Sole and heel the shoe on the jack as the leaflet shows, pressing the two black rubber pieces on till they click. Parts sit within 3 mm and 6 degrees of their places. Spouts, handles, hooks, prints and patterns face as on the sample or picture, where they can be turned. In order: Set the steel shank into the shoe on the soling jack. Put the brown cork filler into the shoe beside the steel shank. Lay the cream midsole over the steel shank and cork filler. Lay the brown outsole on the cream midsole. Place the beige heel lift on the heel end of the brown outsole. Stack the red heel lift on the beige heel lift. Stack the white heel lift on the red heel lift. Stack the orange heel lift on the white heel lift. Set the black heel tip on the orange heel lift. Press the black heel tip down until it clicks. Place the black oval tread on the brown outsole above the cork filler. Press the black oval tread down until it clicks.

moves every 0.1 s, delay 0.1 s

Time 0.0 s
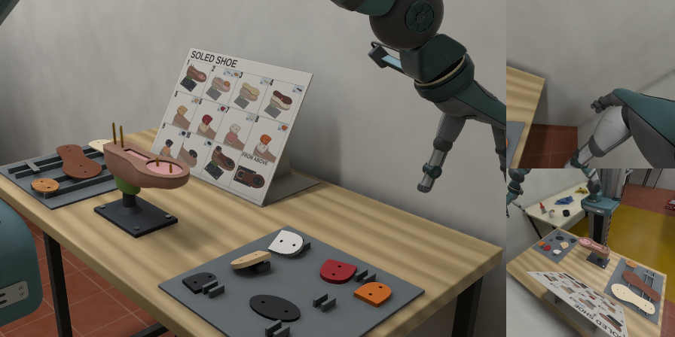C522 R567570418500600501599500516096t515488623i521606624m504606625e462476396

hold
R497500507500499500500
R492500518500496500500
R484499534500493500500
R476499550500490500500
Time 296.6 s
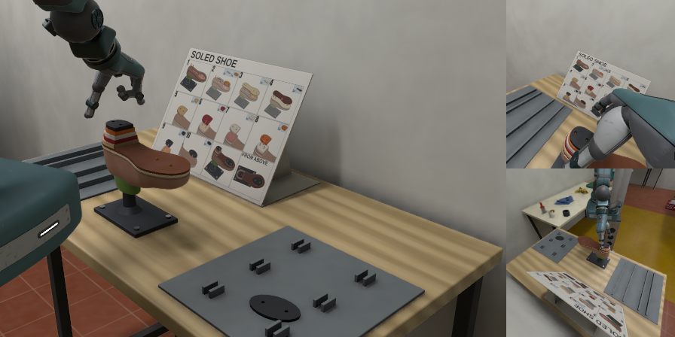C522 R435575519473592528569498572070t516488623i515603624m506544574e413466422

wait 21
R507502496499500498500t500511502i500489501
R517504492499500496500t500515501i500487501
R531508486498500493500t500516497i500488498
R541511480497499490500t500512492i500490490
R547513474496499489500t500509492i500493494
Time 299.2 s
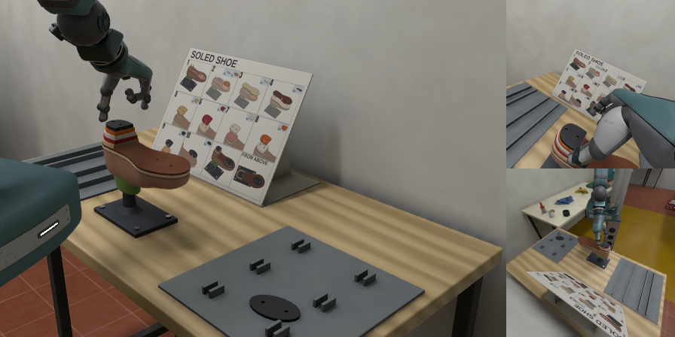C522 R444577516480594526569495572047t516505623i515589624m506544574e416466422

R548514470495499488500t500505501i500496501m500500498
R547514468494499488500t500501498i500498494m501500500
R546514466494499488500t499500497i500500498m500500501
R545513464493499489500t499503496i500498498m500500499
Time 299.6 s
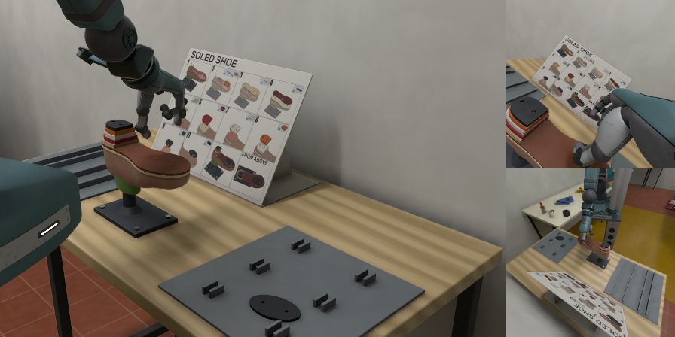C522 R463583504495598519566489574037t516511619i515582618m506544573e421467422

R543514462493499489500t500501496i500501499m500500501
R541514460492499489500t500501501i500497498m500500499
R538514459492499489500t500498499i500500496m500500501
R536514458492499490500t500499500i500501500
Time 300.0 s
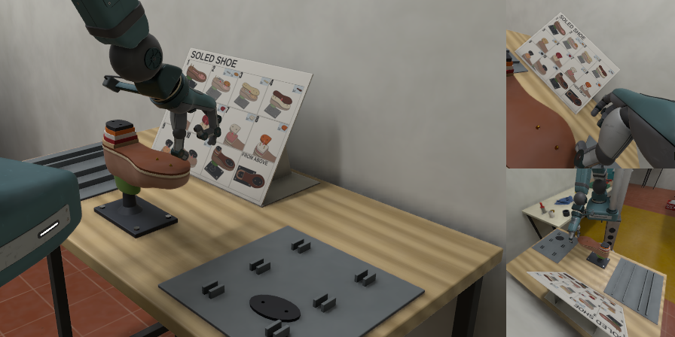C522 R480588489510599509563486576035t515512615i515581616m506544574e427468421

R534514456491499490500t500503498i500498500m500500498
R532514454490499491500t500499500i500500499m500500501
R529514453490499491500t500502500i500497498m500500499
R526515452490499491500t500502500i500497498m500500497
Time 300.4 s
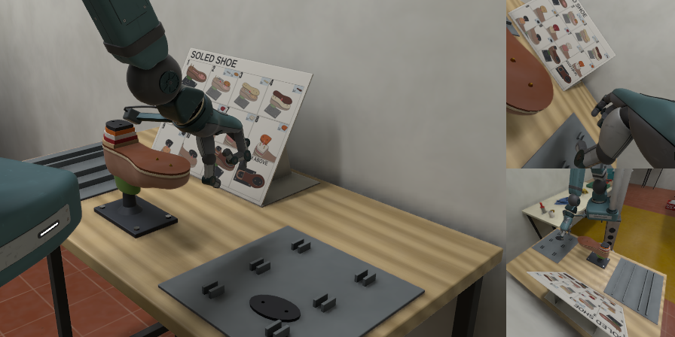C522 R493594471523597497560488579035t515512614i515580614m506544574e434469419

R524515452490499491500t500499497i500502499m500500501
R521518453490499492500t500498498m500500502
R518524453489499493500
R516532455489499494500
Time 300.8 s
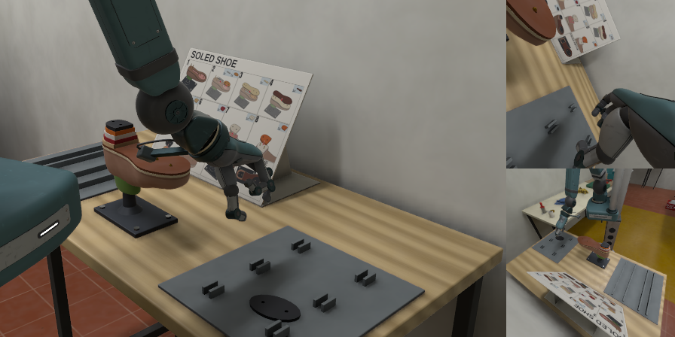C522 R502601452534593485558492581035t515512612i515581613m506543574e442473417

R513537458490499494500
R510538464492500495500
R507534472494500497500
R504524482496500498500
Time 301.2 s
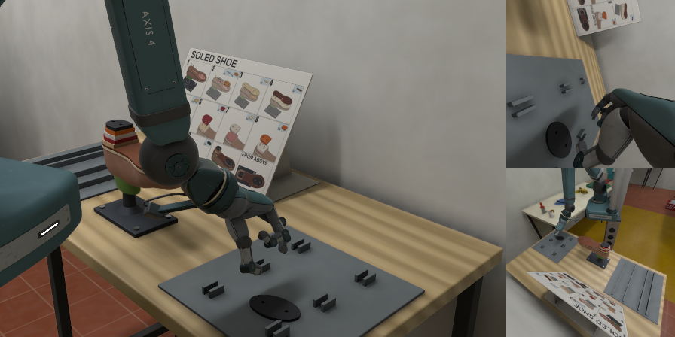C522 R507616436541587474557498582036t515511612i515582613m506544574e458483418

R501515491
R500507496
R500502498499500500500
hold
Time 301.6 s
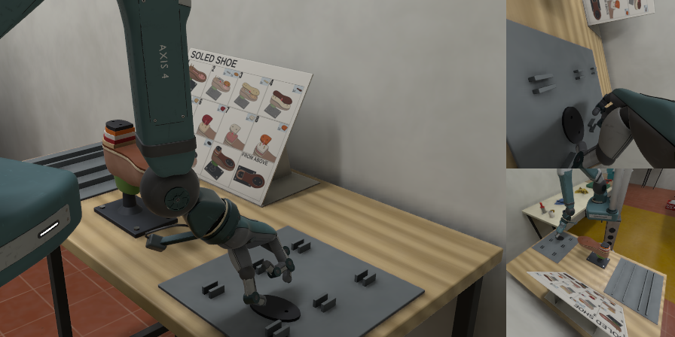C522 R508621433542586471557500582036t515511612i515582613m506544574e461487418

hold
R500504501
R501509501
R501513501500500499500
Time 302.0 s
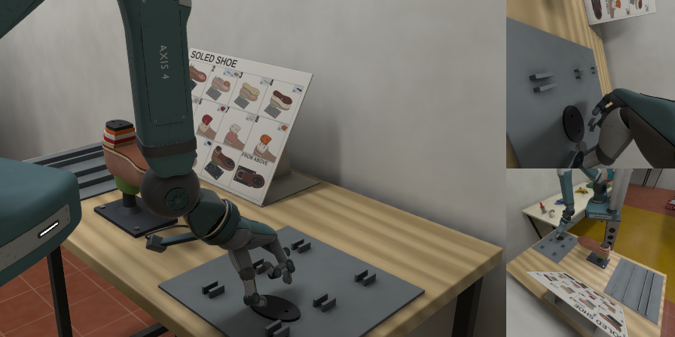C522 R508622433542586471556500583036t515511612i515582613m506544574e463488418

R501515501
R500512501
R500509500
R499504500500500500500
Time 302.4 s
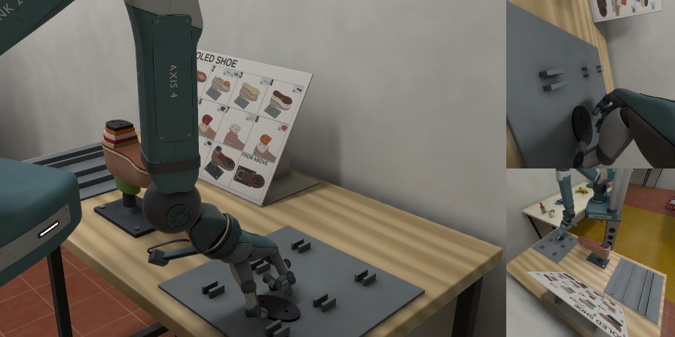C522 R509627433543586471556500583036t515511612i515582613m506544574e466493420

R500502500t501505494i501495494
R501504500i501495495
R502505499t501505495i500496496
R502503499t501504498i500496499
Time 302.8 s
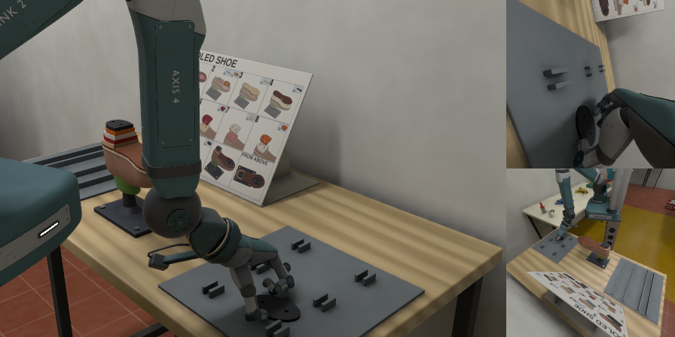C522 R509629433543586471556500583029t516516607i516577608m506544574e467494420

Rt500501500i500498500
Rt500503500i500496499m500500498
Ri501496499m500500497
Rm500500497
Rm500500497
Rm500500497
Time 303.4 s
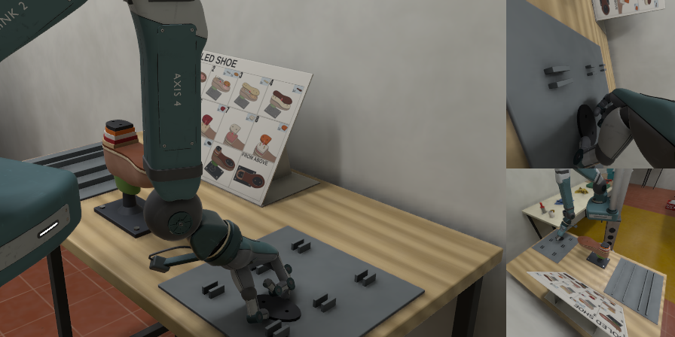C522 R509629433543586471556500583028t516517607i516577607m506544570e467494420

hold
Rm500500497
R500500500
hold
R500498500
R500495500
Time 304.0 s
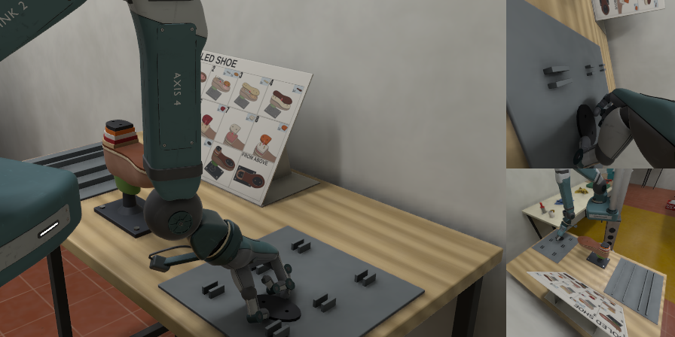C522 R509629433543586471556500583028t516517607i516576607m506544567e467494420

R500491500t500504499i500495499m500500499
R500489500
R500490499t500506499i500494499m500501498
R500491501
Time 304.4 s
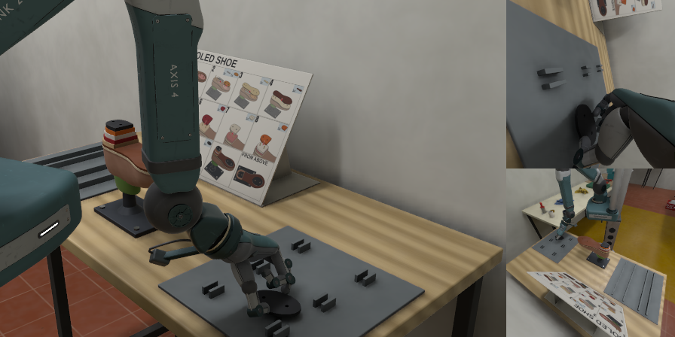C522 R509625433543586471556500583027t516517607i516576607m506544566e465490419

R501486508500499501500m500501498
R501478518501497502500
R500468528502496503500
R498461535503496503500
